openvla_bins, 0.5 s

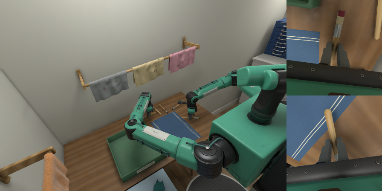R 386 179 1177, 12 79 60, 19 -61 77, 13. L 47 173 1260, 13 78 61, -43 -51 75, 13. Base. Camera 1730, -13 -79 -60

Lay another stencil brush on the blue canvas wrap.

90 155 100 121 76 89 20 128 128 128 128 128 128 20 128 128 128
